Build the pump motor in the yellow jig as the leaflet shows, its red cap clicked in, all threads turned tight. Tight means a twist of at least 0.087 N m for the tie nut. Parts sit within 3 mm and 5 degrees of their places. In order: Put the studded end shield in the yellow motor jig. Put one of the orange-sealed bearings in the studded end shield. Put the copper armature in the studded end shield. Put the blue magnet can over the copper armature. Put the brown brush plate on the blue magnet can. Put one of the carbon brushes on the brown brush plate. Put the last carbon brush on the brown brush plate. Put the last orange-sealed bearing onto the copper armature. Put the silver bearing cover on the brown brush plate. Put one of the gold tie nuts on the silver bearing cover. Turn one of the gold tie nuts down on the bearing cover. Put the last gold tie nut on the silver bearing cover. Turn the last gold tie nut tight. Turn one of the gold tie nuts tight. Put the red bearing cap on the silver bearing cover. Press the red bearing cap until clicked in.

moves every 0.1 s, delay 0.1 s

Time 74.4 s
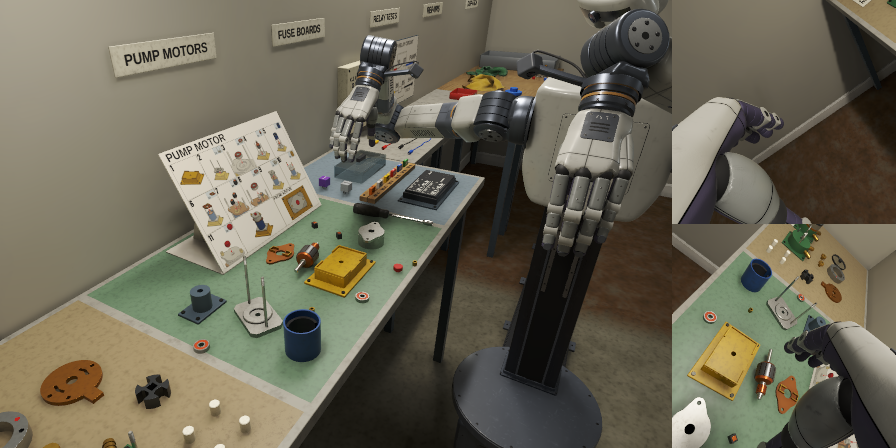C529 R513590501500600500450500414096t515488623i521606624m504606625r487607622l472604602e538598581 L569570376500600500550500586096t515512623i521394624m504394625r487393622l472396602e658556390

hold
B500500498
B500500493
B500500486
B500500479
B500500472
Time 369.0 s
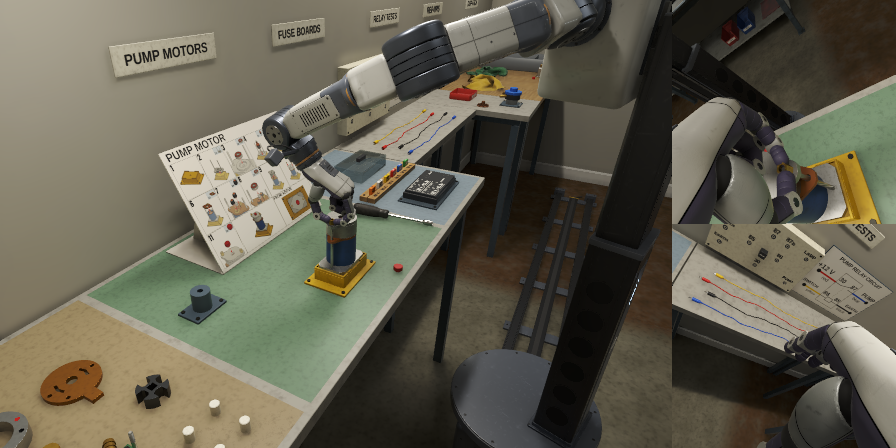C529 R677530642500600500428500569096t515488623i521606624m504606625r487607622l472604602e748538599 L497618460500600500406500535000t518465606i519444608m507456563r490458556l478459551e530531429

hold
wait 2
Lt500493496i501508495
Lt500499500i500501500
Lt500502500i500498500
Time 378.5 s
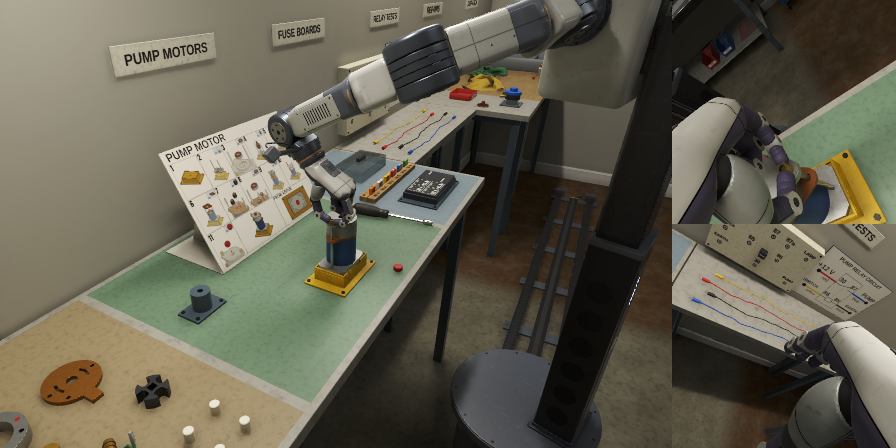C529 R678530642500600500428500569096t515488623i521606624m504606625r487607622l472604602e748538599 L497618460500600499411500546000t518465606i519444608m507455563r490457556l478458551e530532429

Lt500504500i500497500r500501500
Lt500506500i500495500
L500500500t500508501i500492499m500501505r500501504l500502504
Lt500503500i499493499m500501506l500501503
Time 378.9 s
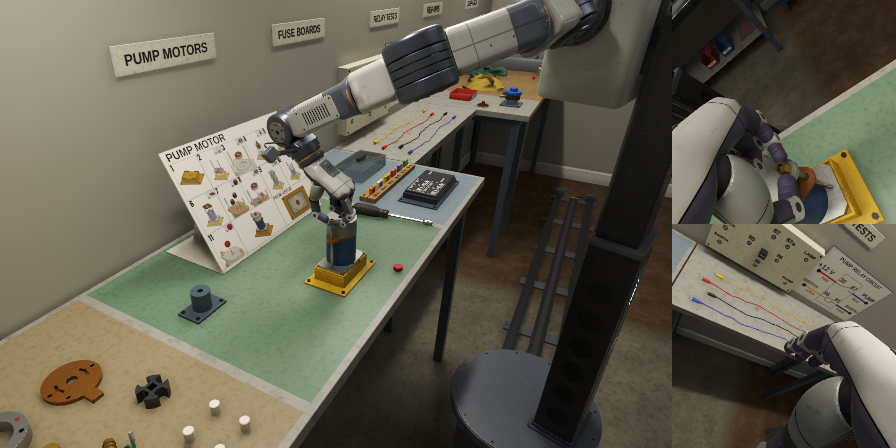C529 R677530642500600500428500569096t515488623i521606624m504606625r487607622l472604602e748538599 L497618460500600500411500546007t518469606i519440608m507455563r490458556l478458551e530532429

Li499496499m500500506r500501508l501502506
Li499499500m499500506
Lm499500505l500500503
L500500500500498500500m500501504r500500502l500500502
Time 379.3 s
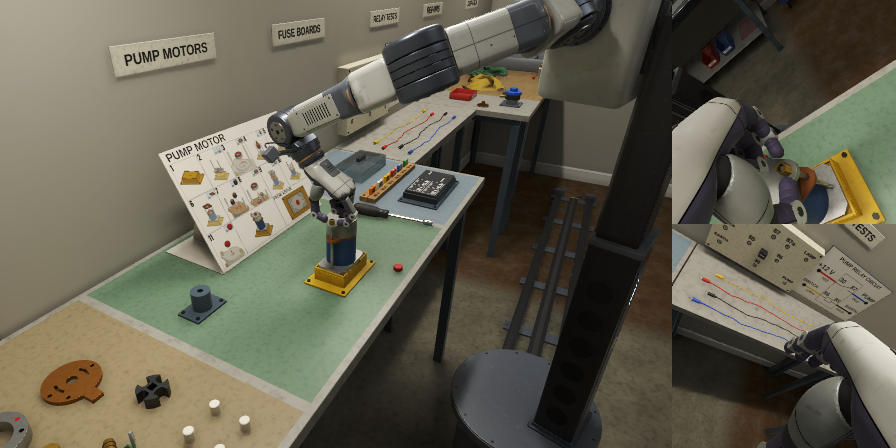C529 R677530642500600500428500569096t515488623i521606624m504606625r487607622l472604602e748538599 L497618460500600500411500546011t518471606i518435607m506456571r490460564l479461557e530532429

L500500500500492500500i500501500m500500502l500500502
L500500500500483500500r500500501
L499500501500468500500m500500501
L499500501500454500500
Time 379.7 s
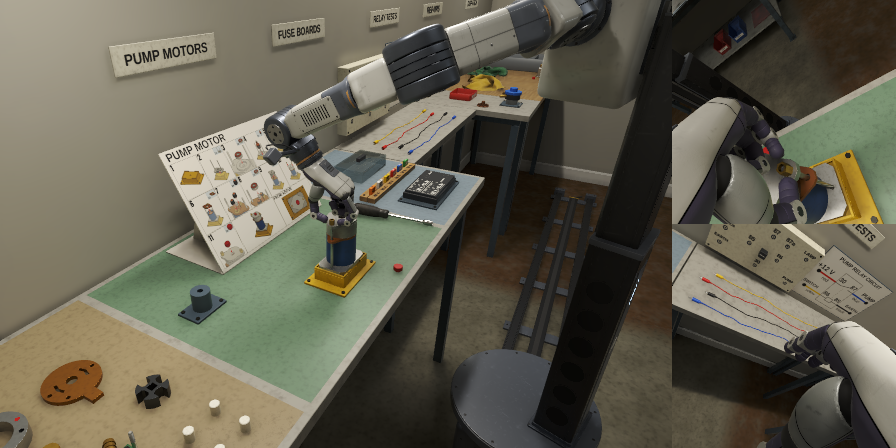C529 R677530642500600500428500569096t515488623i521606624m504606625r487607622l472604602e748538599 L497618460500600500406500533011t518471606i518435608m506456574r490460566l479461559e530532429

L499500500500446500500
L498500499501444500500
L498500499501445501500
L498500499501444501500
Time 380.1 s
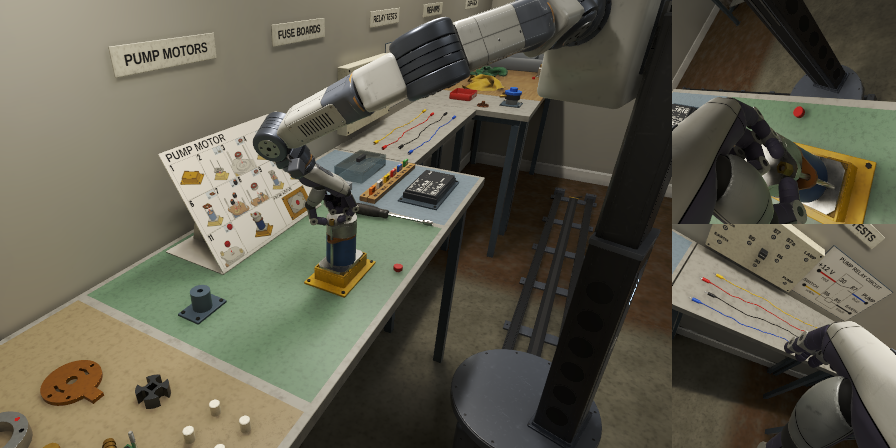C529 R677530642500600500428500569096t515488623i521606624m504606625r487607622l472604602e748538599 L496618460500600500406500466010t518471606i518435608m506457574r490460566l479461559e532530425

L499499500500444500500
L499499499500444500500
L499500499501445500500
L499500498501444501500
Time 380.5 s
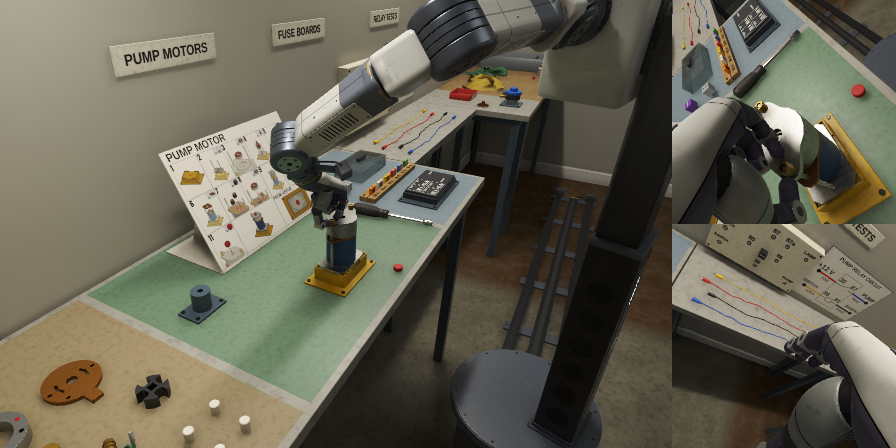C529 R677530642500600500428500569096t515488623i521606624m504606625r487607622l472604602e748538599 L496618460500600499453499412010t518471606i518435608m506457574r490460566l479461559e538520418

L500500498501444501500e517468486
L500500498500444500500
L500500499500444500500
L501500498500444500500
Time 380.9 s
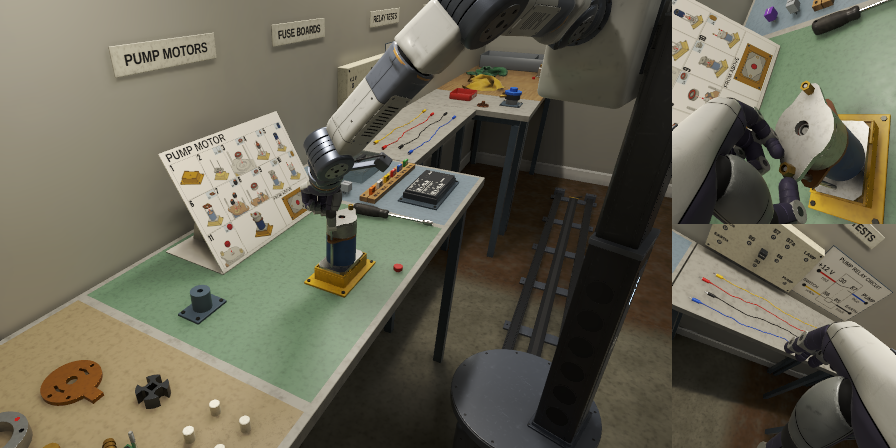C529 R677530642500600500428500569096t515488623i521606624m504606625r487607622l472604602e748538599 L495618460500600500523500403010t518471606i518435608m506457574r490460566l479461559e543508412

L501500498500445501500
L501500498500446501500
L502500498500447500500e517514486
L502500499500446500500
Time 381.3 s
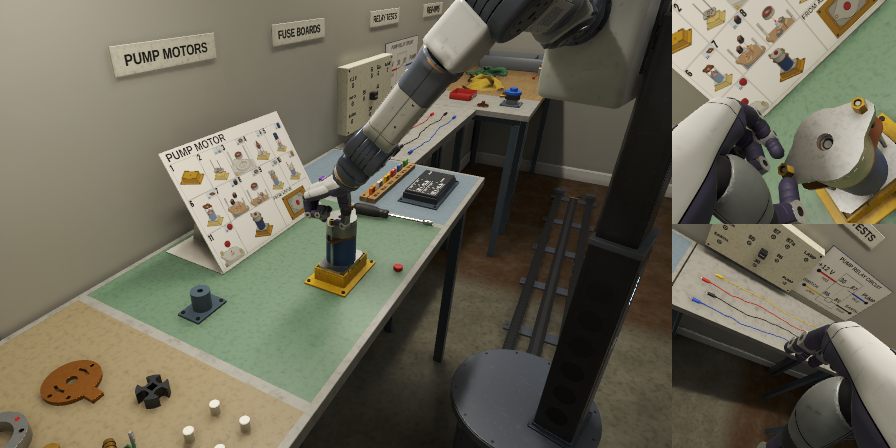C529 R677530642500600500428500569096t515488623i521606624m504606625r487607622l472604602e748538599 L495618459500600500581500442010t518471606i518435608m506457574r490460566l479461559e551506407

L500500499499445500500
L499500500499444500500
L500500500499444500500
L501500500499446500500
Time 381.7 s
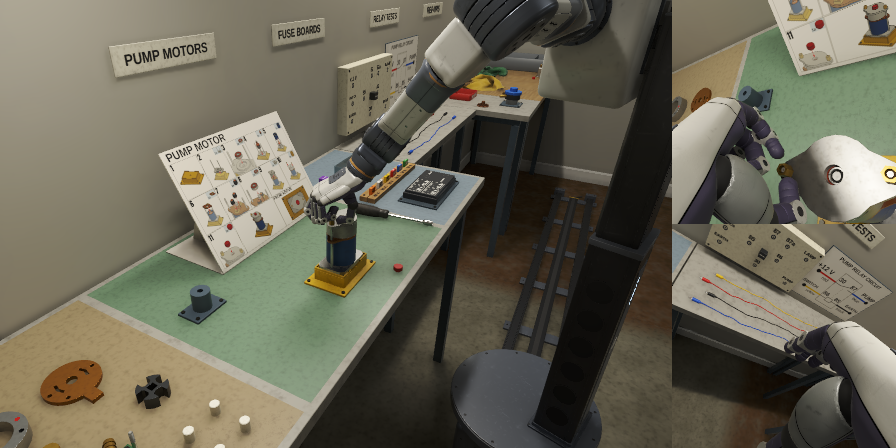C529 R677530642500600500428500569096t515488623i521606624m504606625r487607622l472604602e748538599 L496618458501600501599499510010t518471606i518435608m506457574r490460566l479461559e550511407

L501500500499457501500
L500501500499471500500
L499501500499485500500
hold
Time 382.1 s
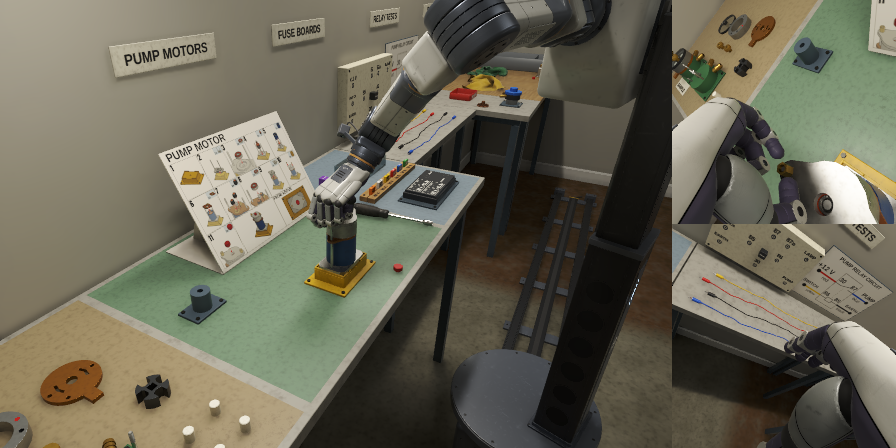C529 R677530642500600500428500569096t515488623i521606624m504606625r487607622l472604602e748538599 L497618458500600500581500558010t518471606i518435608m506457574r490460566l479461559e542517413

hold
L500500500500500500500
hold
Lt499495500i500505500
hold
Li501505500
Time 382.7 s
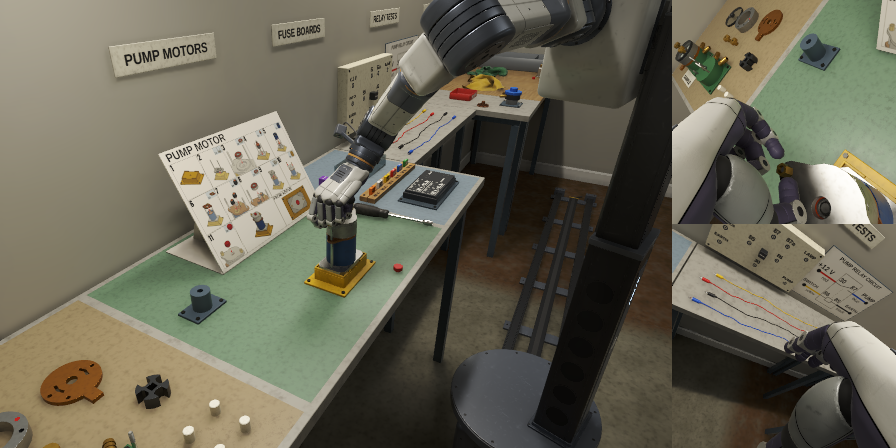C529 R677530642500600500428500569096t515488623i521606624m504606625r487607622l472604602e748538599 L497618458500600500580500560009t518470606i518436608m506457574r490460566l479461559e541518414

Li500505500
Lt500503500i500505500
Li500505500
Li501505500
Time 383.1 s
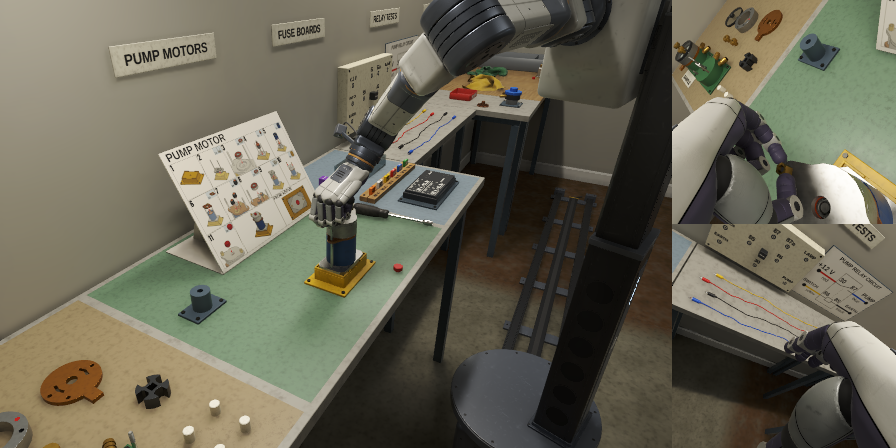C529 R677530642500600500428500569096t515488623i521606624m504606625r487607622l472604602e748538599 L497618458500600500580500560003t517467606i518442608m506457574r490460566l479461559e541518414

Lt501500500i500501499
Lt501494498i501504497m500500499r500500499l500500499
Lt501488495i502509493m500500497r500500497l500500497
Lt502485493i503513492l501500497
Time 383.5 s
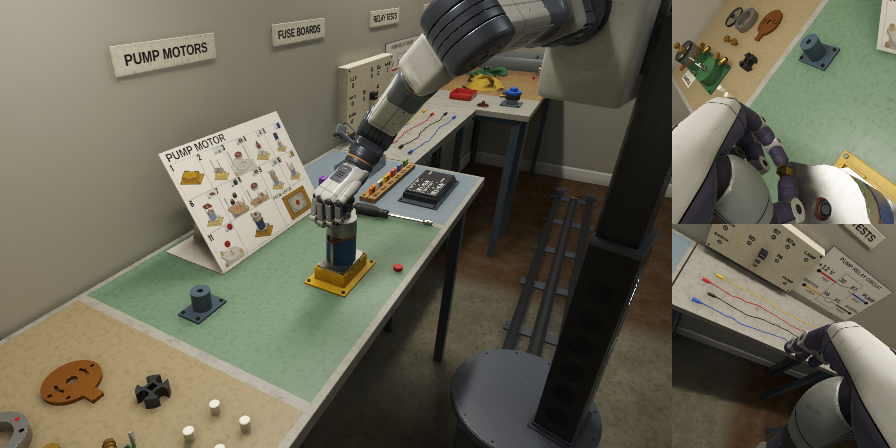C529 R677530642500600500428500569096t515488623i521606624m504606625r487607622l472604602e748538599 L496618458500600500580500560003t518468606i519445607m506457574r490460566l479461559e541518414

Lm500500497r500500497
L500500501500501500500t502486493i503515491m500500497r500500497l501499498
L500500501500502500500t501486493m500500497l500499498
L500500501500506500500m500500497r499500497l500500498
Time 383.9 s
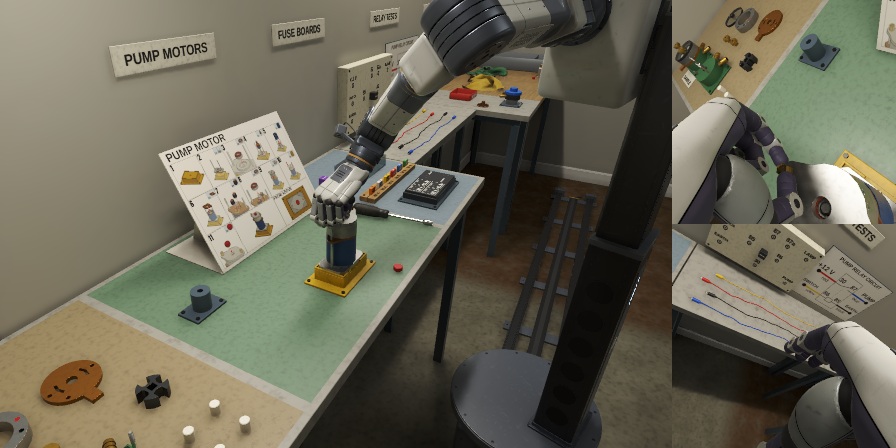C529 R677530642500600500428500569096t515488623i521606624m504606625r487607622l472604602e748538599 L497618458500600500580500560000t518466606i519445608m506457570r491460562l479460556e541517414

L500500501500513500500t501486492m500500497r499500497l500500498
L500501501500522500500
L499501501500532500500m500500497r500499497l500499498
L499501501500539500500e520488484
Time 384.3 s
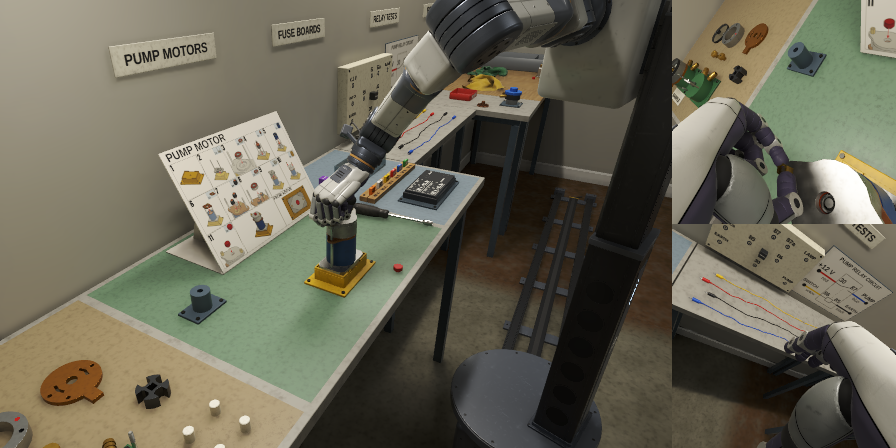C529 R677530642500600500428500569096t515488623i521606624m504606625r487607622l472604602e748538599 L496618458500600500588500547000t518466606i519445608m507457567r490460559l479460553e544516412

L499501501500543500500
L499501501500543500500m500499498r500499499l500499499
L499501501500543499500
L499501501500543499500
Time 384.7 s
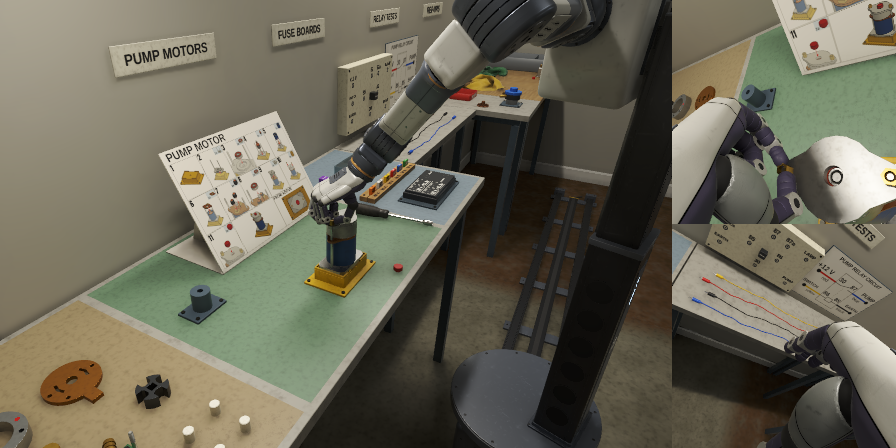C529 R678530642500600500428500569096t515488623i521606624m504606625r487607622l472604602e748538599 L496618458499600500600501496000t518466606i519445608m507456564r490459557l478459552e551511407

L500501501500543500500m500499499r500498499
L500501501500543500500
L500501501500543500500
L499501502500543500500
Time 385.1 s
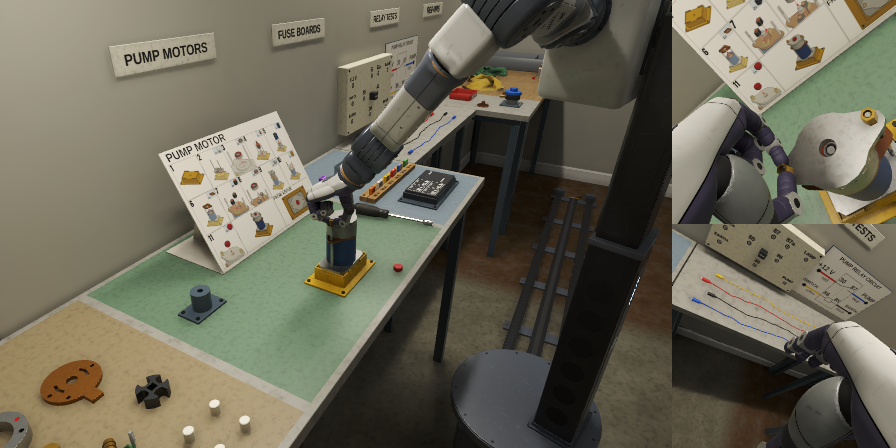C529 R677530642500600500428500569096t515488623i521606624m504606625r487607622l472604602e748538599 L496618459500600500582500443001t518466606i519445608m507455563r490457556l478458551e552507406

L499501502501544500500
L500501502500544499500
L500501501500543499500
L500501501500543500500
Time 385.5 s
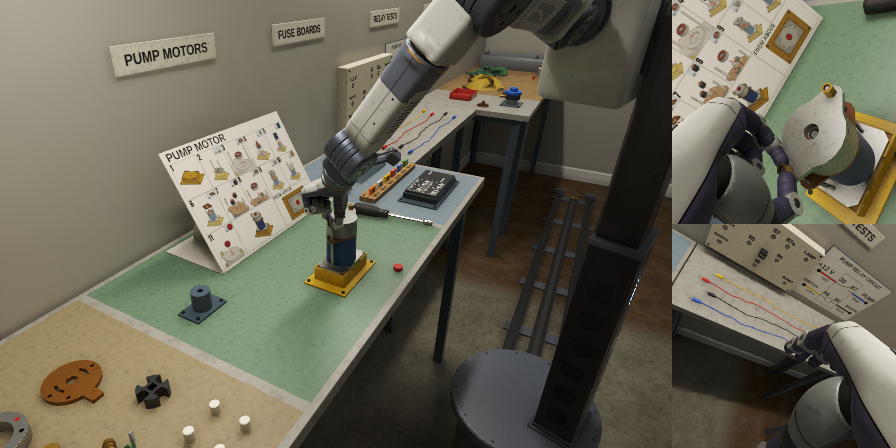C529 R678530642500600500428500569096t515488623i521606624m504606625r487607622l472604602e748538599 L496618459499600500539500408001t518466606i519445608m507455563r490457556l478458551e545505412

L500501501500543500500
L500501501500543500500
L500501501499543499500
L500501501500543499500
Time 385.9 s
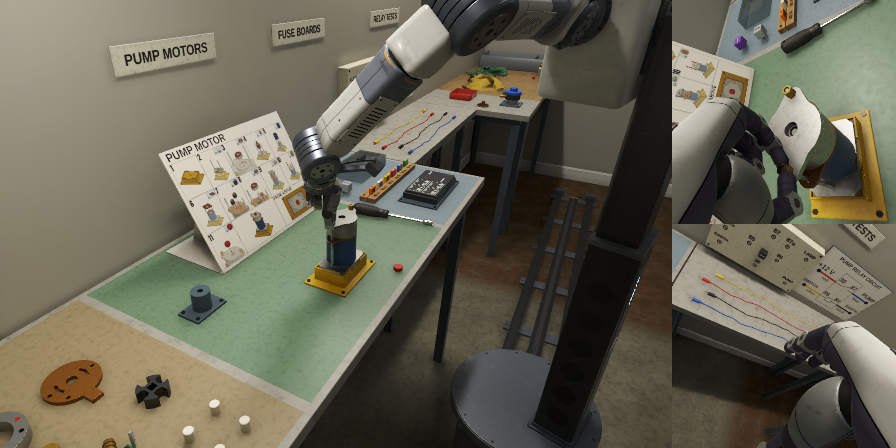C529 R678530642500600500428500569096t515488623i521606624m504606625r487607622l472604602e748538599 L496618460499600500483500401001t518466606i519445608m507455563r490457556l478458551e541512415

L500501501500543500500
L501501501500543500500
L501501500499543500500
L500501500499543500500i503516489e488521517
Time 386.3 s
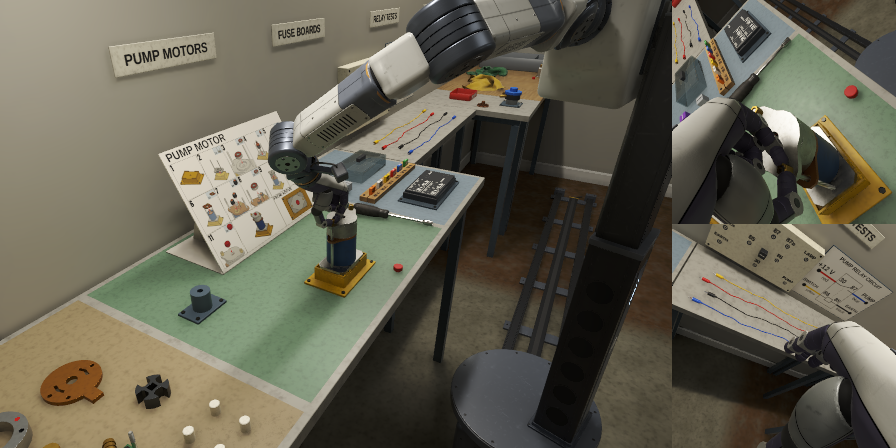C529 R677530642500600500428500569096t515488623i521606624m504606625r487607622l472604602e748538599 L496618460500600500433500426001t518465606i519445608m507455563r490457556l478458551e537523419

L500501500500543500500
L500501500500543500500
L500501500500544500500
L500501499500544500500
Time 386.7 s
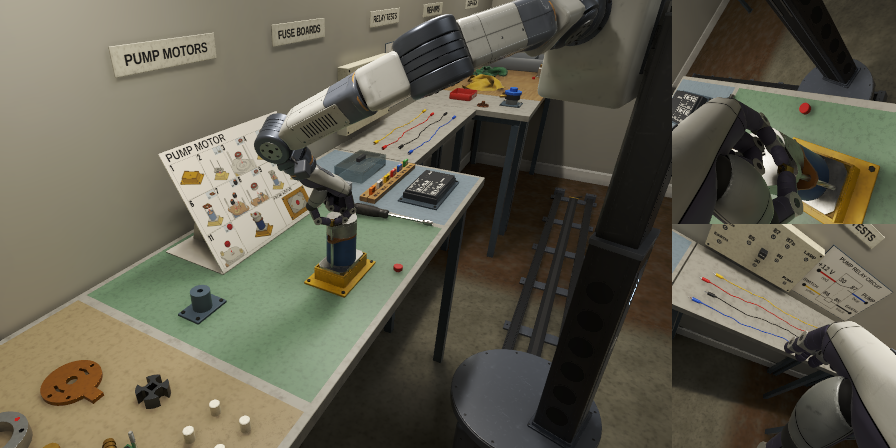C529 R678530642500600500428500569096t515488623i521606624m504606625r487607622l472604602e748538599 L497618460500600500404500473001t518465606i520445608m507455563r490457556l478458551e533530425

L500501499500544500500
L500501499500539500500
L499501499500530501500
L499501500500520501500
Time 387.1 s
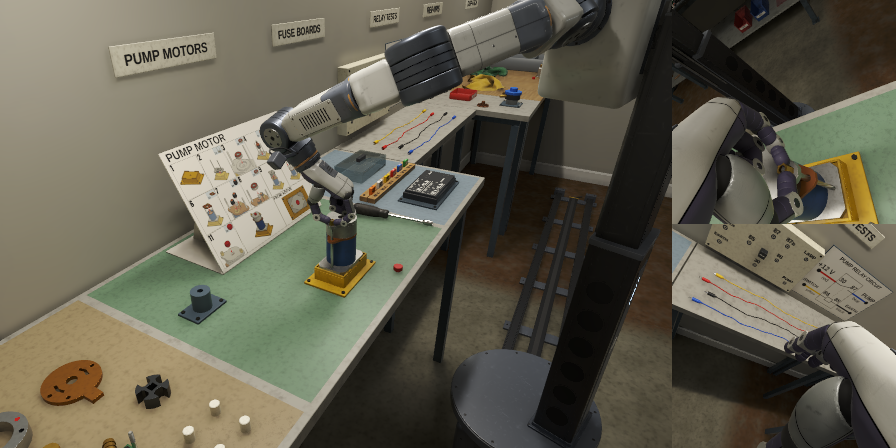C529 R678530642500600500428500569096t515488623i521606624m504606625r487607622l472604602e748538599 L497618460500600500404500528001t518466606i520445608m507455563r490457556l478458551e531533428

L499501500500510501500
hold
hold
Lt500489494i502513491
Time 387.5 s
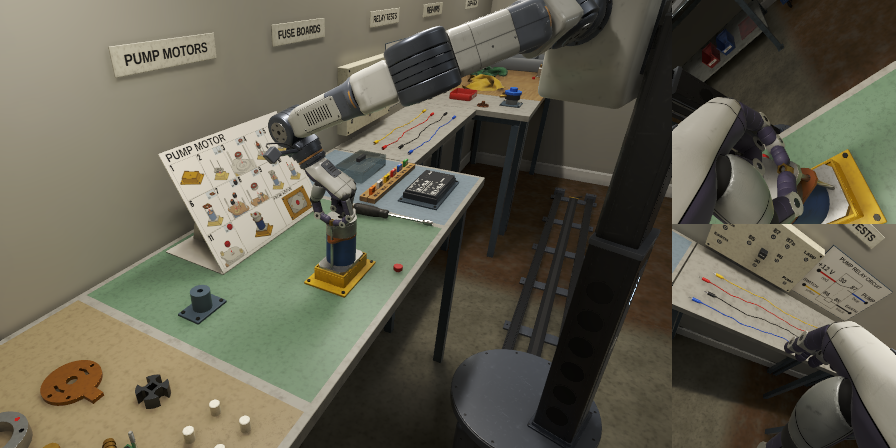C529 R678530642500600500428500569096t515488623i521606624m504606625r487607622l472604602e748538599 L498618460500600500411500545001t518466606i520445608m507455563r490457556l478458551e530533429

Lt500496498i501505497
L499500500t500501500i500499500
Lt500503500i500497500
Lt500506501i499495500
Lt500508500i499490499m500501505r500501502l500500502
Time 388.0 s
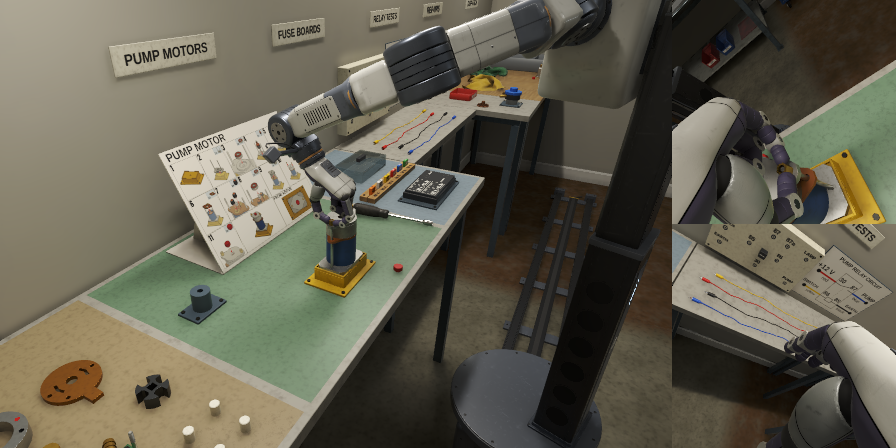C529 R677530642500600500428500569096t515488623i521606624m504606625r487607622l472604602e748538599 L497618460500600500411500545003t518467606i520443608m507455563r490457556l478458551e530533429

Lt500503500i499492499m500501506r500502506l501502505
Li499495500m500500506r500502504l500502503
Lt500498500i499500500m500500506r500502506l501502505
Lm500500505r500501505l500501504
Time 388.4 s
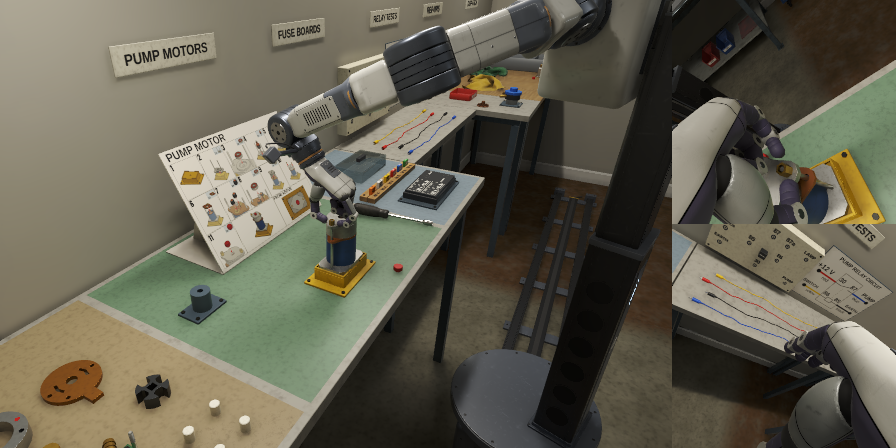C529 R677530642500600500428500569096t515488623i521606624m504606625r487607622l472604602e748538599 L497618460499600500411500545012t518472606i518435607m507456568r490459560l478460555e530533429

L500500500500499500500m500501505r500501505
L500500500500493500500r500500502
L500500501500484500500r500500501l501500501
L499500501500469500500
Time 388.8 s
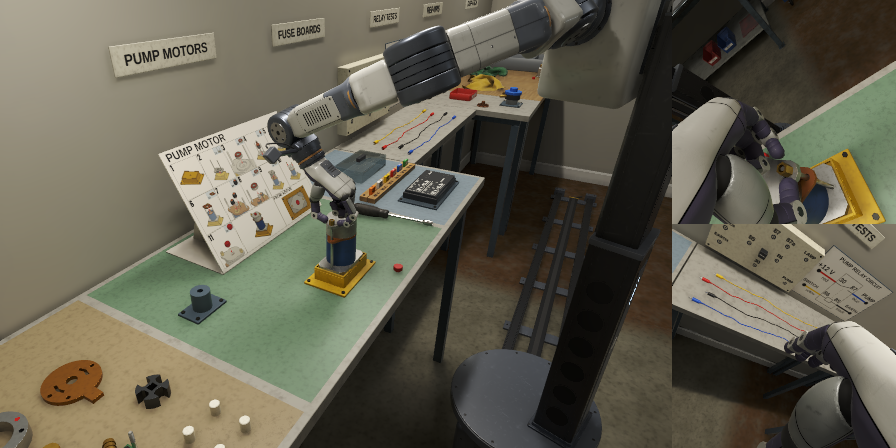C529 R677530642500600500428500569096t515488623i521606624m504606625r487607622l472604602e748538599 L497618460499600500409500543011t518471606i518435608m507456574r490460565l478461559e531533429

L498500501500456500500
L498500500500447500500
L499500500501445500500
L499499500501444500500
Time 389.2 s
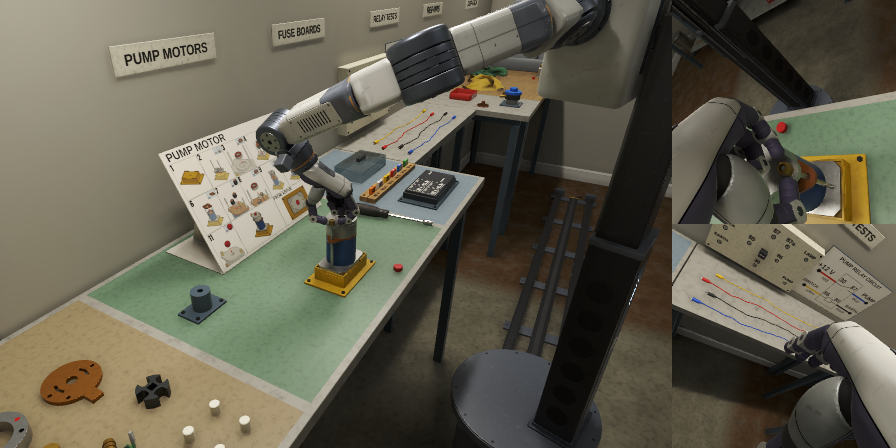C529 R677530642500600500428500569096t515488623i521606624m504606625r487607622l472604602e748538599 L497618460500600499400500493010t518471606i518435608m507457574r490460566l479461559e532532427

L498499499501444500500
L498500499501444500500
L499500499501445500500
L499500499500445500500
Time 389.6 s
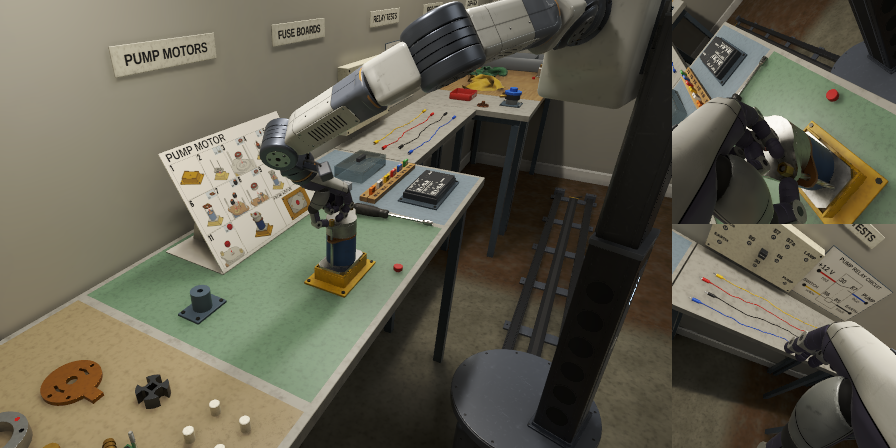C529 R677530642500600500428500569096t515488623i521606624m504606625r487607622l472604602e748538599 L496618460500600500430500429010t518471606i518435608m507457574r490460566l479461559e536524419

L499500499500444501500
L500500498500444501500
L501500498501444501500e517469488
L500499498501444501500
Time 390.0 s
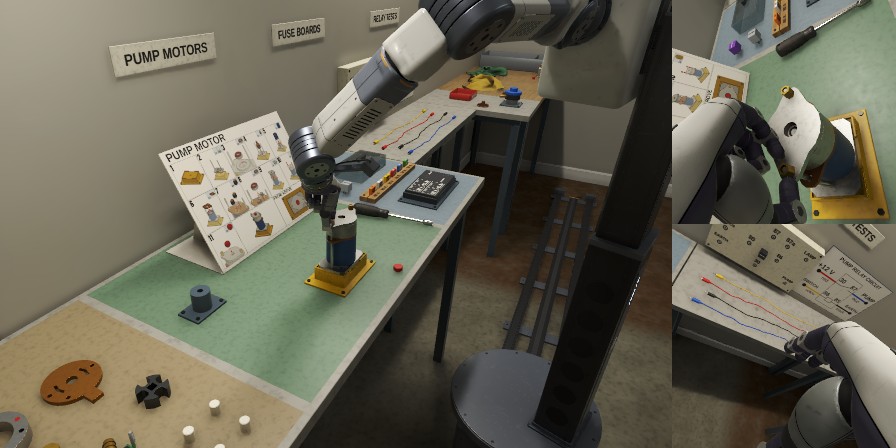C529 R677530642500600500428500569096t515488623i521606624m504606625r487607622l472604602e748538599 L495618460500600500495500400010t518471606i518435608m507457574r490460566l479461559e541511414

L500500499501445501500
L501500497500450500500
L502501498499455499500
L501500498499458499500e517510486
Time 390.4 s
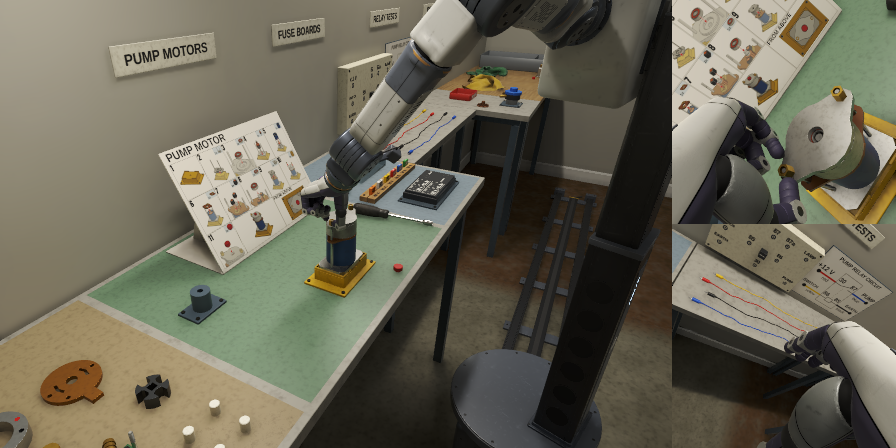C529 R677530642500600500428500569096t515488623i521606624m504606625r487607622l472604602e748538599 L495618459499600501562501421010t518471606i518435608m507457574r490460566l479461559e548505410

L501500499500455500500
L500500499500449501500
L500500500500446501500
L501500500499445500500
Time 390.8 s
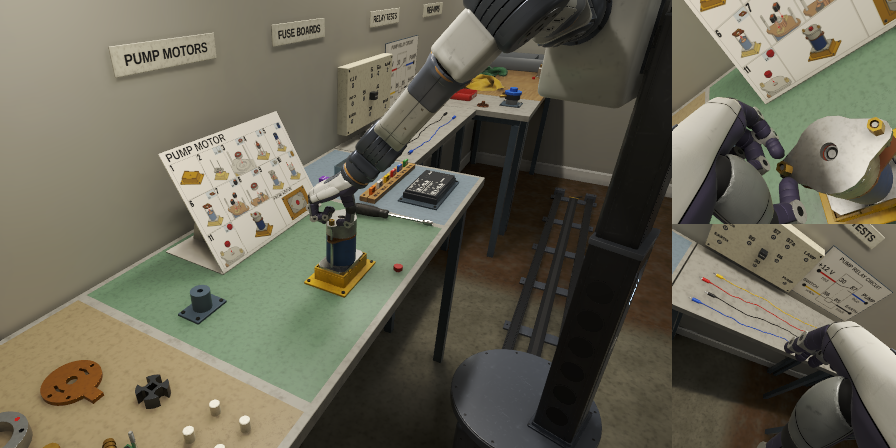C529 R677530642500600500428500569096t515488623i521606624m504606625r487607622l472604602e748538599 L496618458500600501595500470010t518471606i518435608m507457574r490460566l479461559e553509405

L501500500499445500500
L501500500499447500500
L500500500499459500500
L500500501499473500500
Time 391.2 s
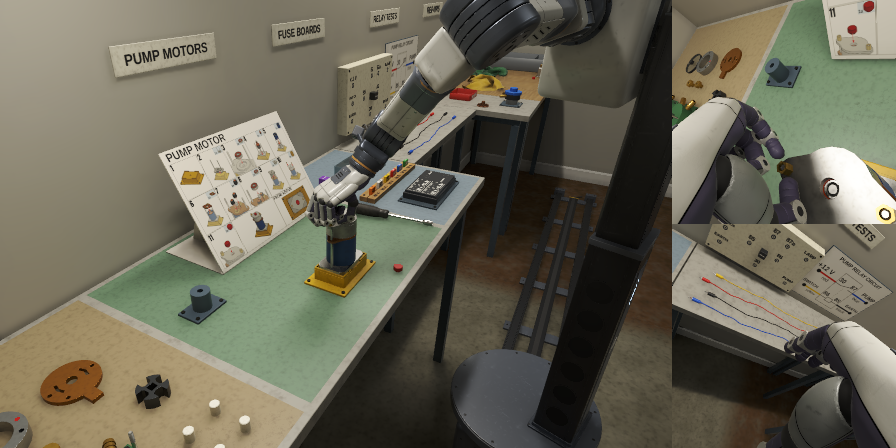C529 R677530642500600500428500569096t515488623i521606624m504606625r487607622l472604602e748538599 L497618458500600501592500539010t518471606i518435608m507457574r490460566l479461559e546515410

L500501500499487500500
L500501500500495500500
hold
hold
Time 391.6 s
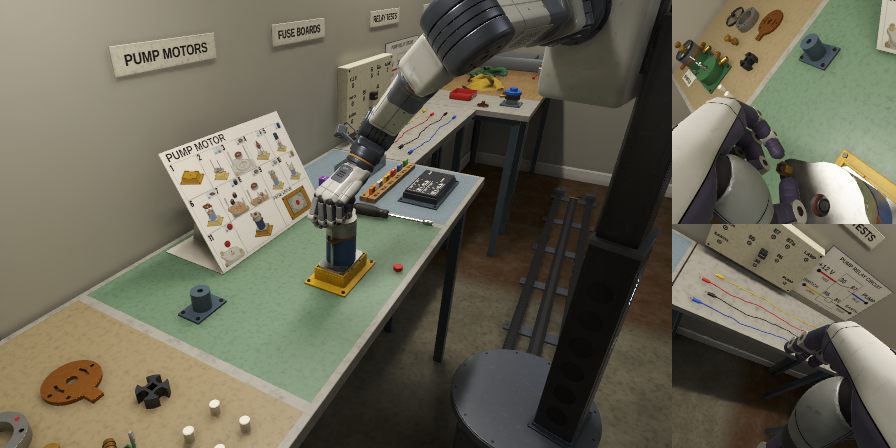C529 R677530642500600500428500569096t515488623i521606624m504606625r487607622l472604602e748538599 L497618458500600500579500561010t518471606i518435608m507457574r490460566l479461559e541518414

Lt499499500i500501500
L499500500500503500500t499495500i500505500
L499500500500506500500
Lt500496500i500505500
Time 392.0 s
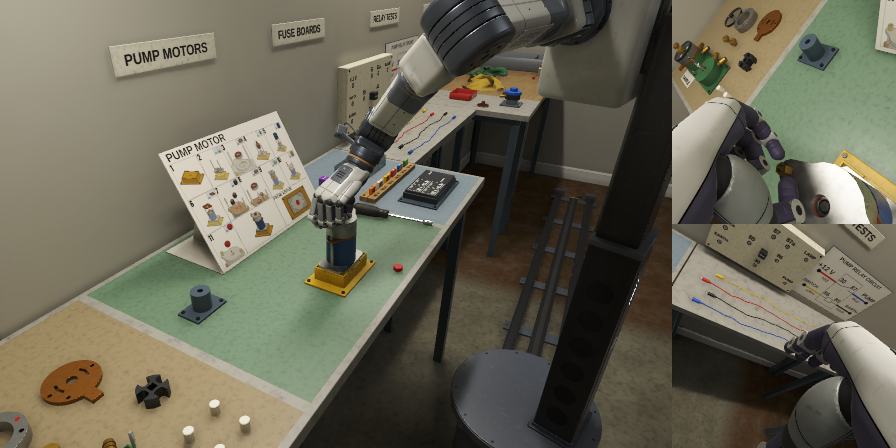C529 R677530642500600500428500569096t515488623i521606624m504606625r487607622l472604602e748538599 L497618458500600500581500559007t517469606i518438608m507457574r490460566l479461559e541518414

L500500500500503500500i501505500
Lt500503500i500505500
L500500500500501500500i500505500
L500500500500507500500i500503500
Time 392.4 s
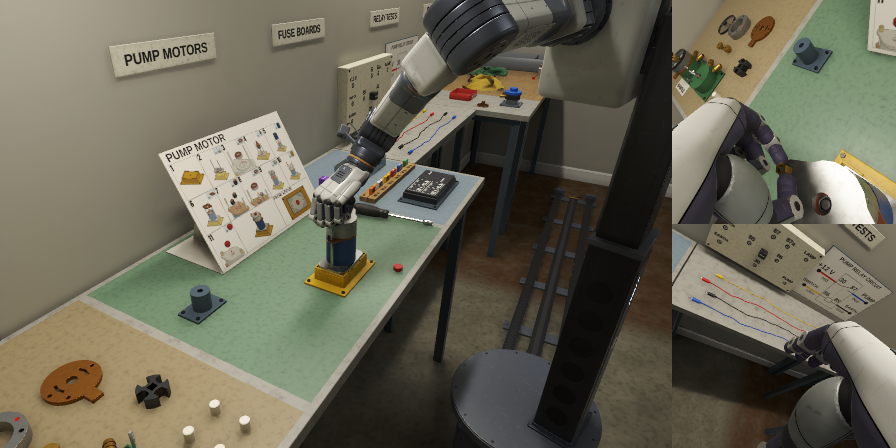C529 R677530642500600500428500569096t515488623i521606624m504606625r487607622l472604602e748538599 L497618458500600500583500556003t517468607i518443608m507457574r490460566l479461559e542517413

L500500500500516500500t501494497i501505497m500500499r500500499l500500499
L500500500500529500500t502487495i502509494m500500497r500500497l500500498
L499500501500538500500t502484492i503513491l500500497
L499499501500542500500m500500497r500500497
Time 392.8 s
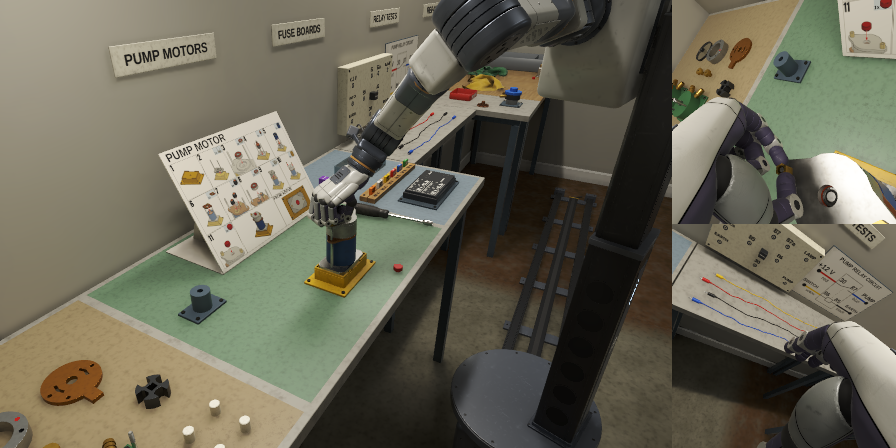C529 R677530642500600500428500569096t515488623i521606624m504606625r487607622l472604602e748538599 L496618458500600500594500533000t518466606i519445607m507457572r490460564l479461558e545515411

L499500501500543500500t501485493i503514491m500500497r500500497l501499497
L499500501500543500500m500500497e516490490
L499500501500543500500m500500497r500500497l501499498
L499500501500544500500t502486492i503515490m500500497r500500497l500500498
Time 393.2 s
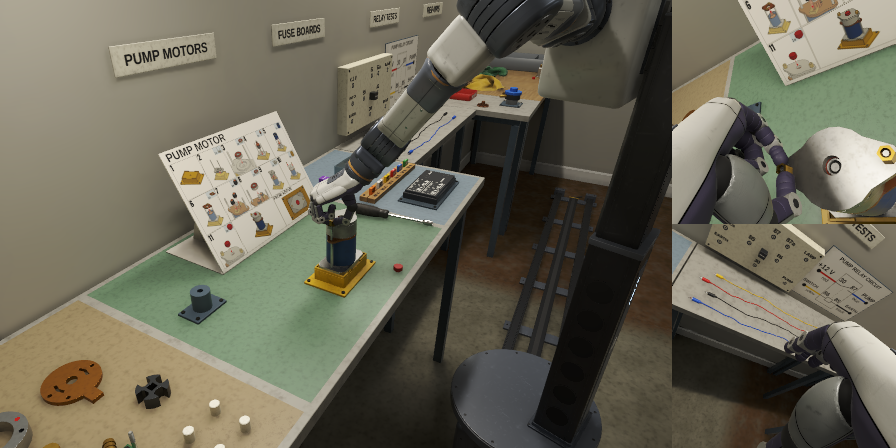C529 R677530642500600500428500569096t515488623i521606624m504606625r487607622l472604602e748538599 L496618459500600500598500478000t517465606i519445608m507456569r491460561l479460555e551510406

L499500501500544500500
L499500501501543500500m500500497r499499497l500500498
L499500501501542500500
L499500501500542500500m500500497l500499499
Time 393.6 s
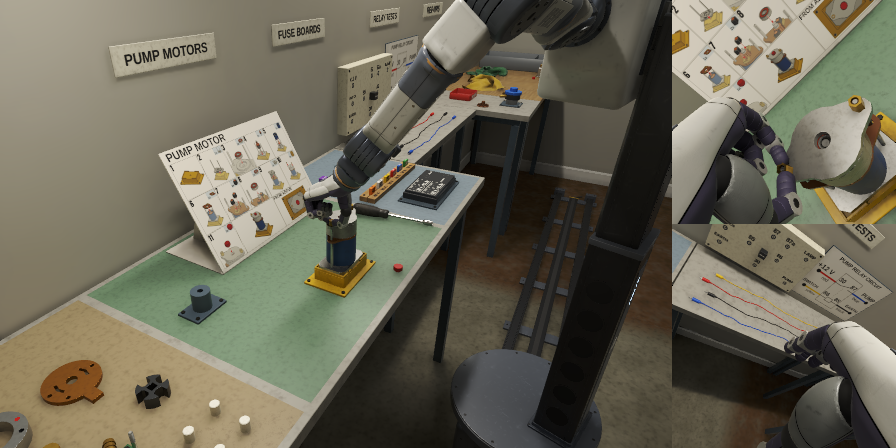C529 R677530642500600500428500569096t515488623i521606624m504606625r487607622l472604602e748538599 L496618459500600500571500429000t518465606i519445608m507456566r490459558l479460552e550506407

L500500502500542500500
L500500501500542500500m500499498r500498499l500499499
L500500501500543499500
L500500501500543499500
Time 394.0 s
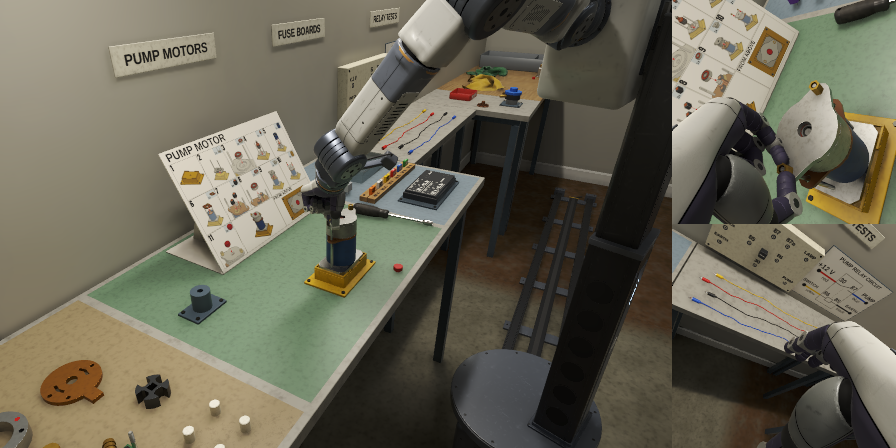C529 R677530642500600500428500569096t515488623i521606624m504606625r487607622l472604602e748538599 L496618459499600500522501403000t518465606i519445608m507456563r490458556l478459551e544506413

L500500501499543500500
L501500501500543500500
L501500501500544500500
L501500501500543500500
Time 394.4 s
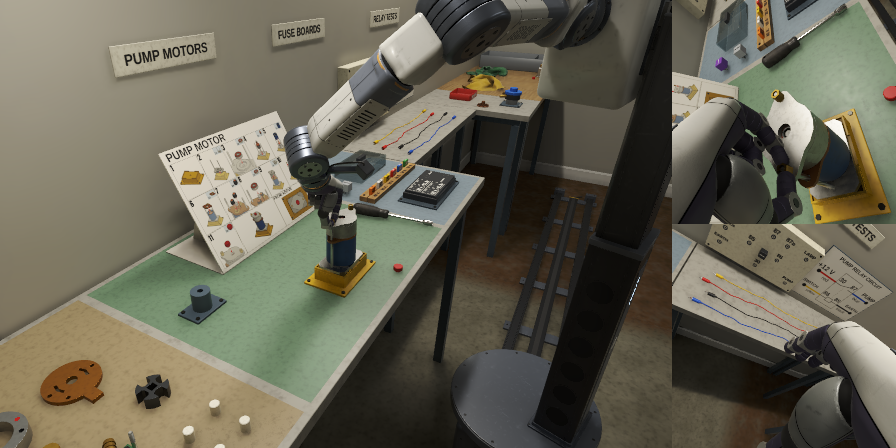C529 R677530642500600500428500569096t515488623i521606624m504606625r487607622l472604602e748538599 L496618460500600500466500406000t518465606i519445608m507455563r490457556l478459551e540514415

L501500501499543500500
L501500500499543500500
L501500500499543500500e487523517
L500500500500543500500
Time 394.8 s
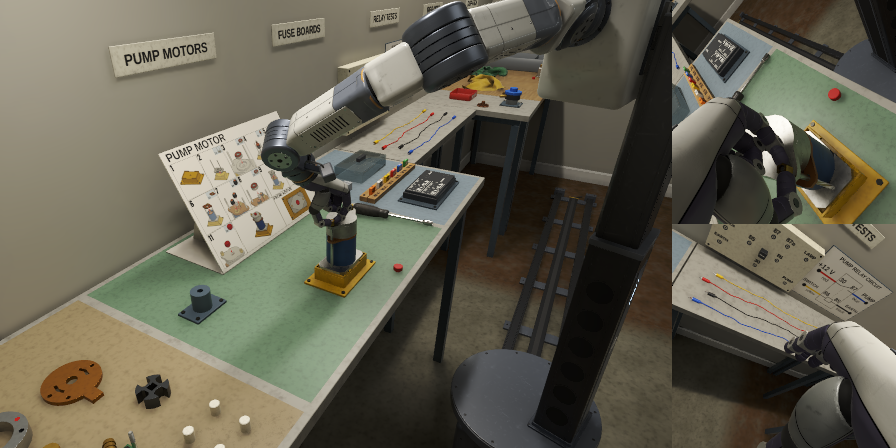C529 R677530642500600500428500569096t515488623i521606624m504606625r487607622l472604602e748538599 L496618460500600500421500439000t518465606i519445608m507455563r490457556l478459551e536525420

L500500500500543500500
L501500500500543500500
L501500499499543500500
L501500499499543500500
